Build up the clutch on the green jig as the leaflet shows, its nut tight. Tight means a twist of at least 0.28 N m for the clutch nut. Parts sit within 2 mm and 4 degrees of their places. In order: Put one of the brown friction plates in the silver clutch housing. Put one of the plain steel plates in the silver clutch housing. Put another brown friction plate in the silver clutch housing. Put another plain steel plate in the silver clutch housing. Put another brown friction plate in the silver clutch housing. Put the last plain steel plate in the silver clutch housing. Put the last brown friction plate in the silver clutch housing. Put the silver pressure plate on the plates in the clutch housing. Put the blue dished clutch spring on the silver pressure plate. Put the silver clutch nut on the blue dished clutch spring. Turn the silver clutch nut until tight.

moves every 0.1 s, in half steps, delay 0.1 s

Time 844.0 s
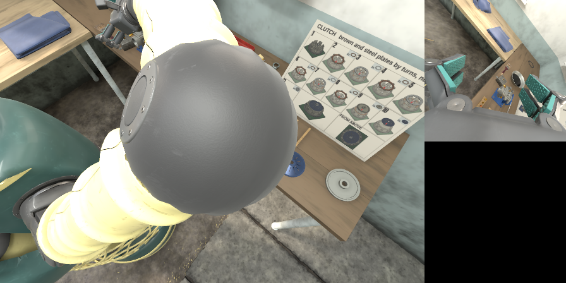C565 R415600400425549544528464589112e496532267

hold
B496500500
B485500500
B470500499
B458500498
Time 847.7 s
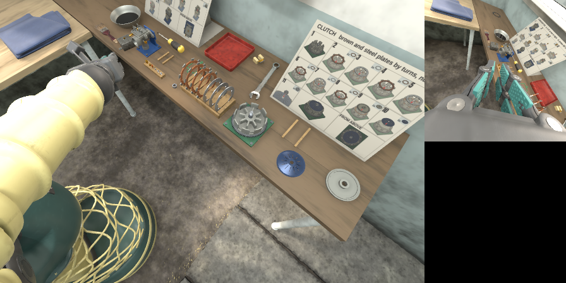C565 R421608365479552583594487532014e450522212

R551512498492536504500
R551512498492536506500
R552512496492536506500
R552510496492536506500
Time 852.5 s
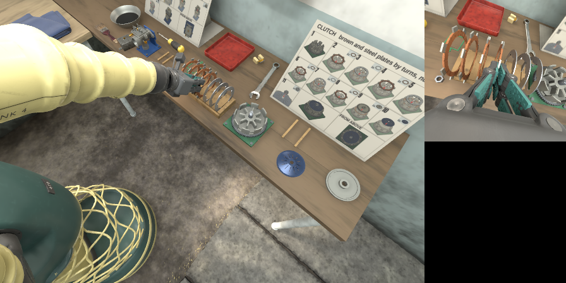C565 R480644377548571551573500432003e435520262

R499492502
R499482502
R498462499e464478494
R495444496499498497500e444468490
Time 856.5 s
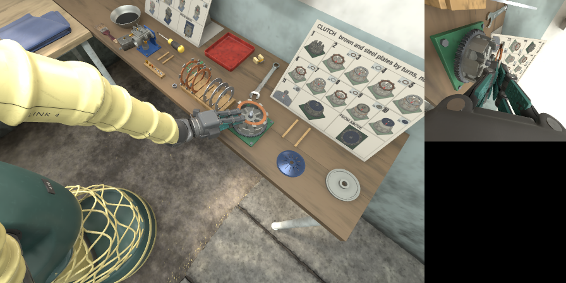C565 R515649344588524540522403509003e431526279

R500520500
R498512499
R498506499
hold
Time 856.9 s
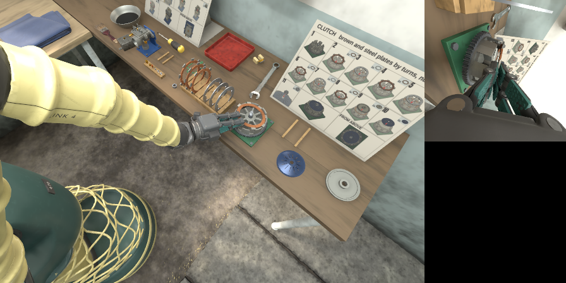C565 R515652344589523540522403509003e434529281

hold
R500496500500500500514
R500494500500500500504
hold
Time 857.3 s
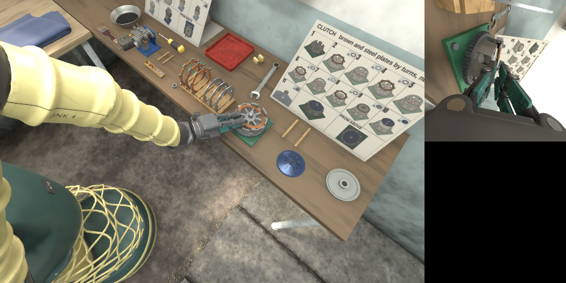C565 R515652344589523540521403509016e434529281

hold
hold
hold
R494496498
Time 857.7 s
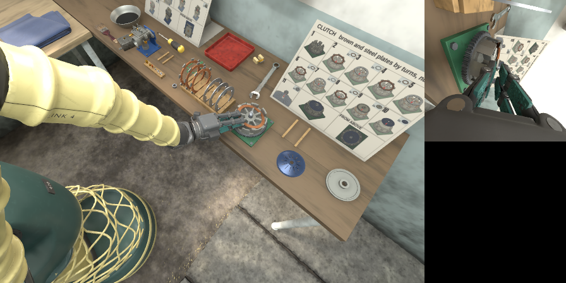C565 R515652344589523540522403509010e434529281

R491494497e485494506
R483492494e480490504
R477490492498500499497e482488496
R482480492e481482487
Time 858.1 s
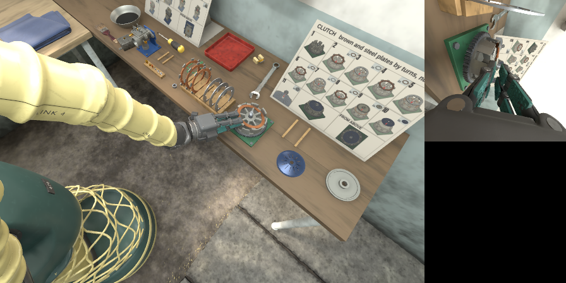C565 R513651343588524540522403509010e432528282

R491472495e480480485
R508478503
R523490512
R524508510
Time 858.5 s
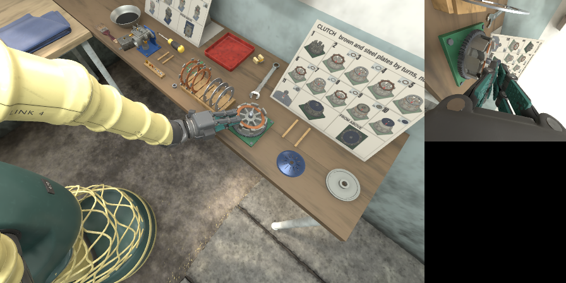C565 R512646343589523540521403510004e429524279

R511520506
R501524503
R500524500
R500516500
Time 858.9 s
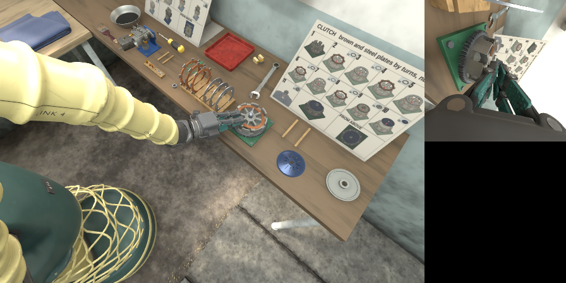C565 R515650344589524540521403510004e432527281

R498508499
hold
hold
R500500500
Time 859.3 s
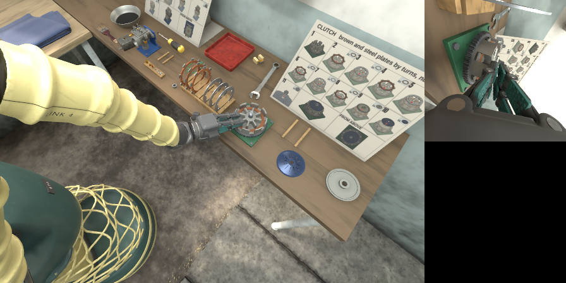C565 R515652344589524540521403510004e434529282

hold
hold
R494496498
R489488496
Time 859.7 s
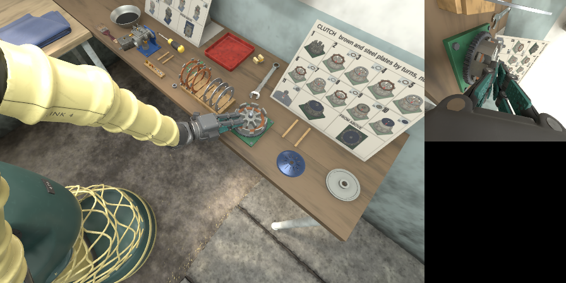C565 R515652344589524540522403510004e434529282

R476474490501502503500
R466462489504502506510e463464471
R462462494515506518500e474462451
R464472501526510530500
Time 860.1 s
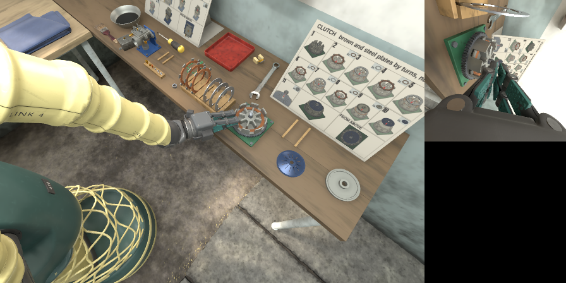C565 R509646342588526540525403507010e429524278

R470482507532514536500
R475490513534514539500
R477492520533514540500
R479496520533514540500e534496435
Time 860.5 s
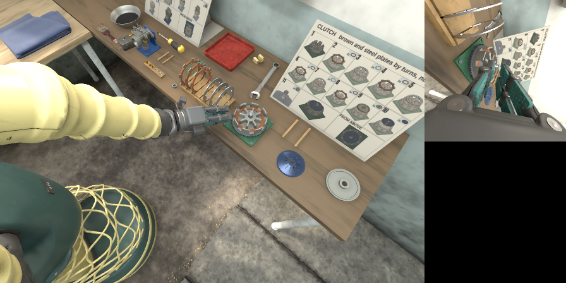C565 R502643344583540539549415480014e431518263

R480496521534512539500e540502437
R482498522534512539500e546508437
R482498522535512541500e550514439
R482498522535514541500e552518439
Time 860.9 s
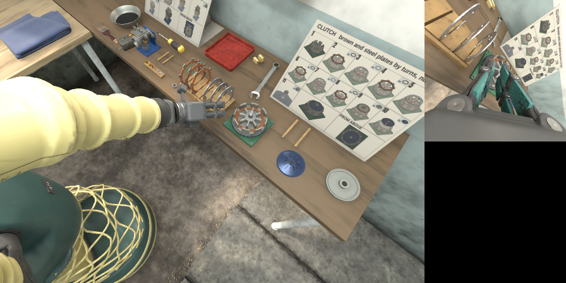C565 R498642348573553542568441456014e439519250

R482498522534514539500
R482500523532512538500
R485500520529510535500
R488500517526508530500
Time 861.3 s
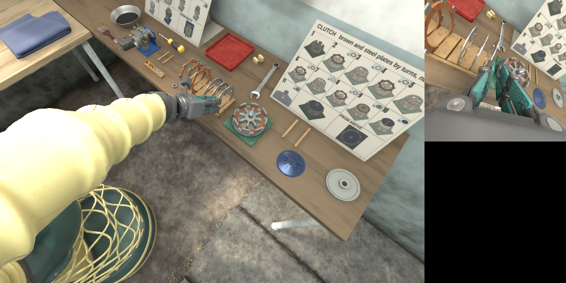C565 R494642353561561550575476438014e451524238

R491498514520506523500
R492500510513506517500
R494500506508504509500
R497500503505500504500
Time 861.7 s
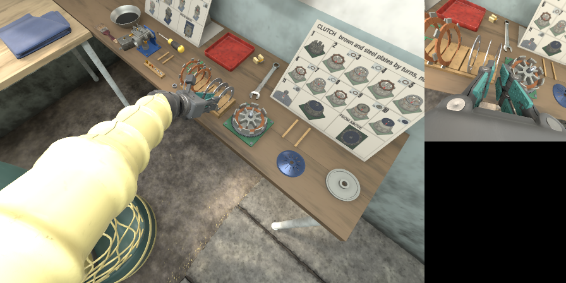C565 R492641356554564555573496432014e459529231

hold
R500500500500500500500
hold
hold
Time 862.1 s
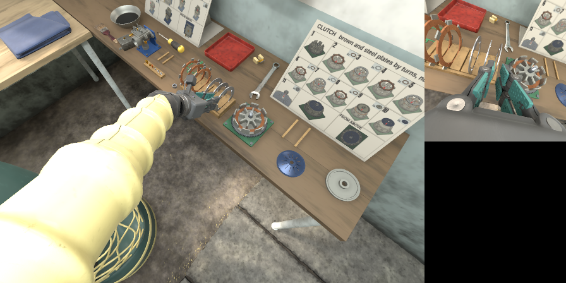C565 R492642356554563556573498432014e460530229

hold
hold
hold
hold
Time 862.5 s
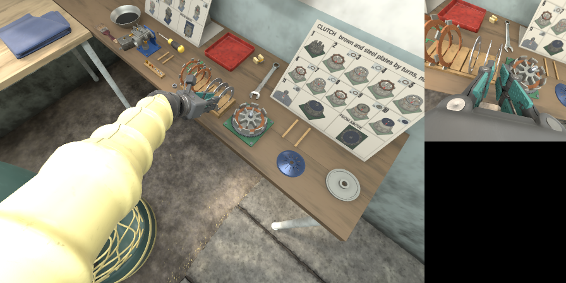C565 R492642356554563556573498432014e460530230

hold
R503504503
R506508506
R513514513
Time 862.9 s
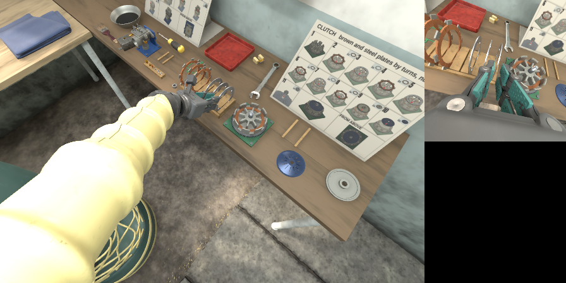C565 R493642356554563556573498432014e461530230

R517520518503500499500
R517520518
R515516513
R508508507
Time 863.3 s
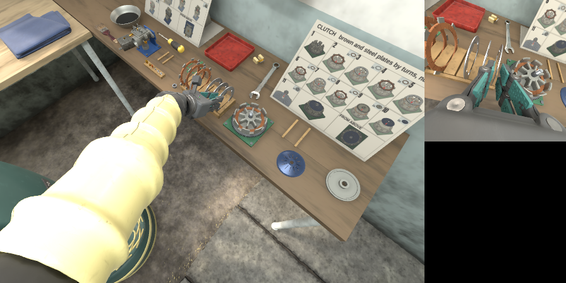C565 R497646360554563556573498432014e464534233

R503504505
hold
R500500500
R500498500500500500486
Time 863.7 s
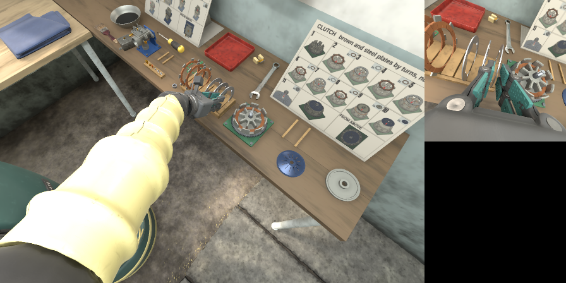C565 R497647361554563556573498432014e466536234

hold
hold
hold
hold
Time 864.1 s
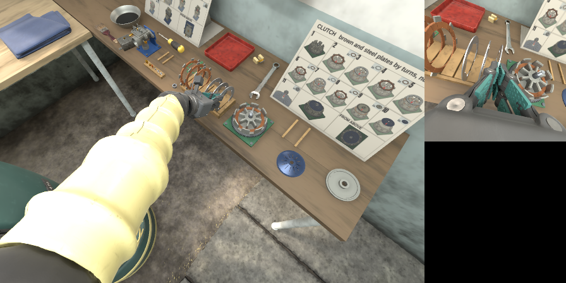C565 R497647360554563556573498432001e466536234

hold
R498492499
R498482499
R498462499e468470496
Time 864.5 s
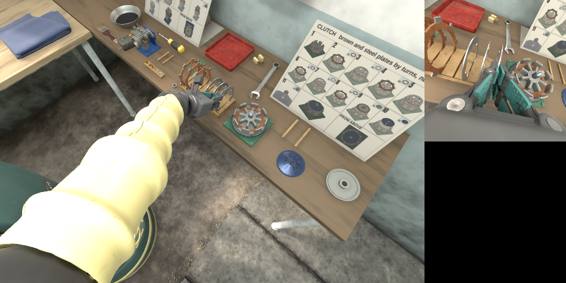C565 R497646360554563556573498432001e465535234

R497442497497498495500e451454490
R489426482490492484500e432442482
R484422467484484472500e420436474
R491438463480480464500
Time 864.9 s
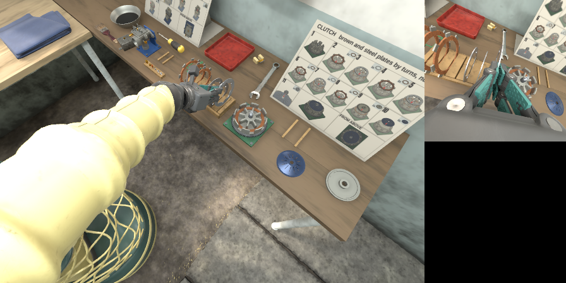C565 R496633358556561556576489436001e456526231

R506462468478478459500
R521484475477478456500
R527496477477478456500
R530504480476476458500
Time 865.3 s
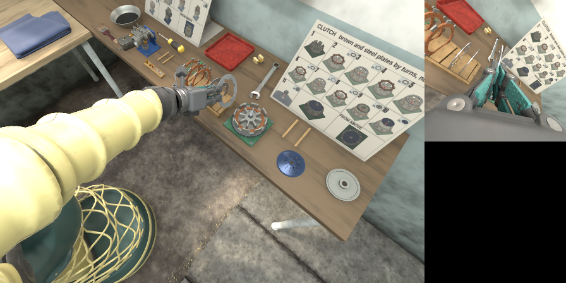C565 R498626351564551557577455454001e445519228

R535510484476476458500
R539514485477478456500
R537514485478478457500
R535516484478478459500e521514507
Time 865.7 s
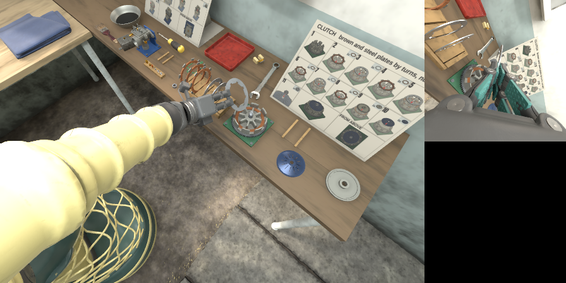C565 R506628347569540560563426478001e447520229

R535520484477478461500e520514509
R532526485479478461500e527520509
R532530485480480464500
R528538484482482467500
